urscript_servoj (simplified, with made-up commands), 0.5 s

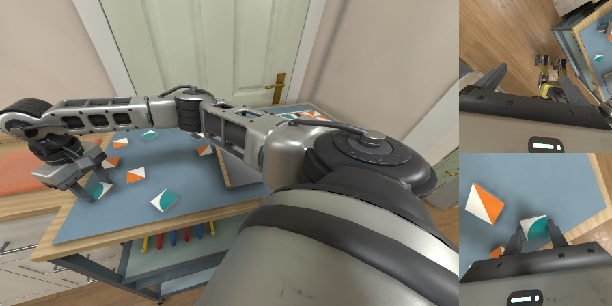R joints 84 16 -82 72 -97 94 32, 521 -60 26, 0 0 -100, -39 92 0, 47. L joints -8 146 36 74 144 -115 21, 344 299 418, 0 0 -100, 0 -100 0, 110. Torso joints 388. Base. Head -54 41. Camera 90 -68 369, 44 -61 -65, -81 -59 0
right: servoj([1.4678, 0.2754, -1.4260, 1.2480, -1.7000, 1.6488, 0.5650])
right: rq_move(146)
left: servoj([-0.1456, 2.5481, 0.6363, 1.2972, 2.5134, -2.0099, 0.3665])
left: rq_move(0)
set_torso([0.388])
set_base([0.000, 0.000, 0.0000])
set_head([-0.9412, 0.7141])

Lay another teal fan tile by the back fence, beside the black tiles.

right: servoj([1.5042, 0.2814, -1.4076, 1.2603, -1.6747, 1.6881, 0.5726])
right: rq_move(168)
set_base([0.000, 0.000, -0.0001])
